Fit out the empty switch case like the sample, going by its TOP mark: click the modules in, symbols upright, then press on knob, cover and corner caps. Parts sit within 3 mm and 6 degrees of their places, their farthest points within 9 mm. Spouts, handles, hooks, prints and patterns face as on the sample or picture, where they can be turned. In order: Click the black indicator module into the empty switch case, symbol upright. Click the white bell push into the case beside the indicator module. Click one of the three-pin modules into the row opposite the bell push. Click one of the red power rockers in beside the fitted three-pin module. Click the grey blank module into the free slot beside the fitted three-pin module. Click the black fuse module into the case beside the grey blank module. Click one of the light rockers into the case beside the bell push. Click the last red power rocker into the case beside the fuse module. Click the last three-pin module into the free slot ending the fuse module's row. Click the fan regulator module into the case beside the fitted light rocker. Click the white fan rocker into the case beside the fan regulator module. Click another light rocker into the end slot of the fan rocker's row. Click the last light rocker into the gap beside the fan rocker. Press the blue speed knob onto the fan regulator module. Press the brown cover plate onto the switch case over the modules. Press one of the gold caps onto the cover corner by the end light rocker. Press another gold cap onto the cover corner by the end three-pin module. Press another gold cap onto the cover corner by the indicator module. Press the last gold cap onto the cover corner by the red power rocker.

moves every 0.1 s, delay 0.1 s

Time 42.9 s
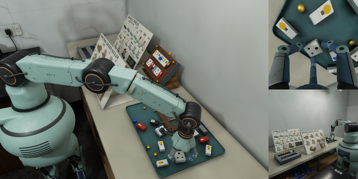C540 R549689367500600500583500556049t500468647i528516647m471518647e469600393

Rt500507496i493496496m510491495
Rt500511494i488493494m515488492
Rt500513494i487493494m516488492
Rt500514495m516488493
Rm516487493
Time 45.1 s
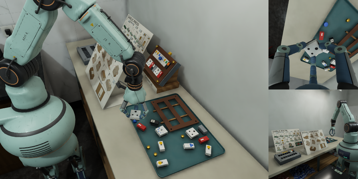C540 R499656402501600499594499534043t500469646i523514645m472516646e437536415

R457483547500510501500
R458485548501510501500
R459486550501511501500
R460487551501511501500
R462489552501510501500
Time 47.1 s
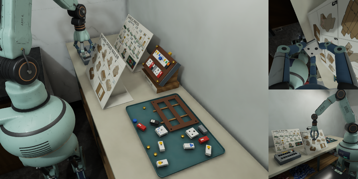C540 R424648520501600499592499460044t500469646i523513645m472516646e394526459

R478518563501508500500
R480521562501507501500
R482523562501506501500
R485526562501506500500i494495498m516485492
R488529560501505500500
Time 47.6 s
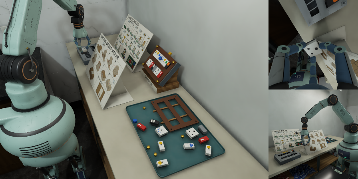C540 R414658552501600498585499448044t500469646i523513645m472516646e394542482

R491532558501503500500
R496532551502502500500
R500530542
R503523530
R505517518
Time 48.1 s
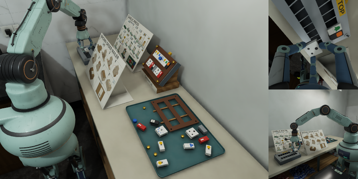C540 R411674578501600499583499444044t500469646i523513645m472516646e395567502

R504509509
hold
hold
hold
hold
R500501500
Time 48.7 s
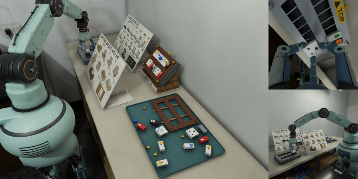C540 R412677582501600500583499444044t500469646i523513645m472516646e396574505

R500502501t499514495i494496498
R501505501500499501500
R501506501
R501508501
R500508501
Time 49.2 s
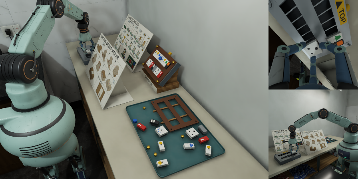C540 R413679582500600500583500445044t500469646i523513645m472516646e396575506

R500507500
R500504500
R500502500
R500502500499500500500t499514495i495496498
hold
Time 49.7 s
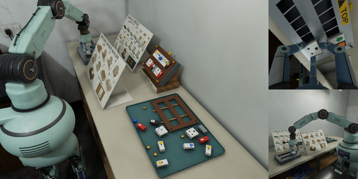C540 R413682582500600500583500445044t500469646i523513645m472516646e396577507

R500501500
R500501500t499511497i497497499m512489495
Rt500504499i499499500m504496499
Rt500499500i501501500m499500500
Rt500497500i503502500m497501500
Rt500495500i504503500m496502500
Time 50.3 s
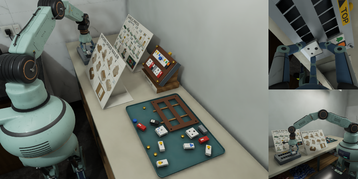C540 R413682582500600499583500445047t500467646i524514646m471517646e396578507

Rt500493500i508505501m495503500
Rt500495500i507504501
Rt500498500i506503501m498501500
R500498500
R500490500i502501500
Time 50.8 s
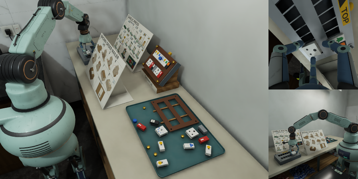C540 R413682582500600499583500445061t500461646i532519647m466519646e396578507

R500483500
R499487499
R498496499t500506500i495497500m505498500
R497500499t500512500i490494500m510495500
Rt500512500i490494500m510495500
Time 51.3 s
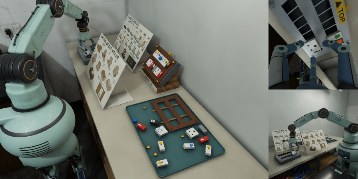C540 R412677582500600499583500445057t500464646i532518647m468518646e396575506

Rt500512500i489494500m510494500
Rt500511500i490494500m510494500
R500500500t500504499i495497498m505497499
Rt500515493i480489489m519489490
Rt500504499i495497498m505497498
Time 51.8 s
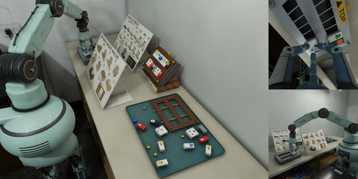C540 R412677582500600499583500445025t500480646i518510646m481511646e396574506

Rt500515493i482490490m518490490
Rt500495504i507504506m494503505
Rt500505498i493496497m507496497
R500504500t500491505i510506506m491505506
R500508500
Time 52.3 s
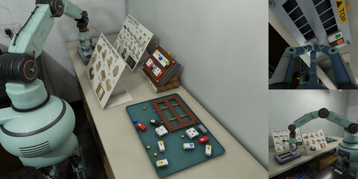C540 R412677582500600499583500445003t500489643i507504642m492504642e396574506

R500510500t500493503
R500510500
R499509499
R500508500i503502502m498502501
R500509500500500500500t500498501i504502502
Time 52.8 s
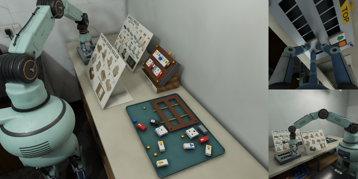C540 R412681582500600500583500445017t500483646i514508645m486508646e396576506

R500512500m497502501
R500514500i504503502
R500515500i505503503
R500513499t500496502m496501502
hold
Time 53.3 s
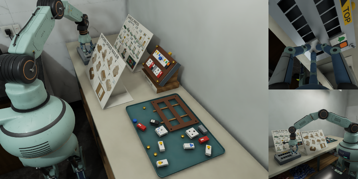C540 R412682582500600501584500445018t500483645i514509645m485509645e396577507

Ri506503503m496501503
Rt500495503
R500512500i507503503m495501503
R500506500
R499497497499501500500t500494503i507503503m494502503
R494484487500504500500i507503503m494502503
R488471475500509500500t500492501i507504501m493504501
R489467459500516500500t500493499i505504499m494504499
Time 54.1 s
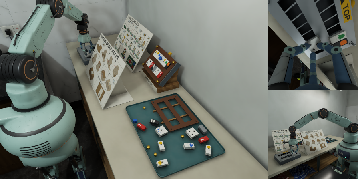C540 R411679580500600500582500443028t500478648i520511648m481510648e395573505

R495472446499521500500t500495498i503502498m496503498
R504476441499524500500
R511478440499526500500i500500499
R517479441499528500500
R522479441499528500500
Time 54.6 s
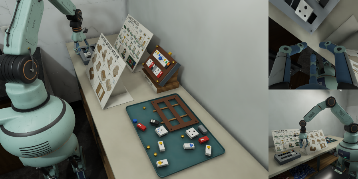C540 R410664552500600501554501416040t500472647i524514647m476514647e393545486

R526480443499526500500
R528482446498522500500
R527484453498516500500
R524487461499510500500
R518491473499505500500
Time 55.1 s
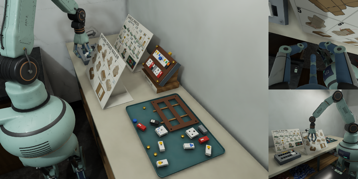C540 R423654523500600501514501401040t500472647i524514646m476514647e395530466

R511494483499502500500
R506497492
hold
hold
hold
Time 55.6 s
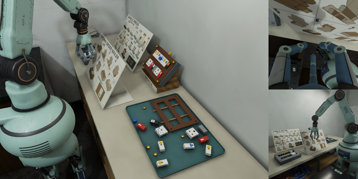C540 R429651514500600500509500400040t500472647i524514646m476514647e396527460

B497500500
B490499500
R500500499 B479498501
B468497501
B458496501
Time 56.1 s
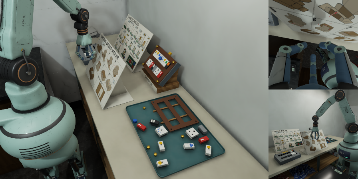C540 R430651511500600499510499400040t500472647i524514646m476514647e398527456

B450495502
B443495502
B438494502
B434494502
B433494503
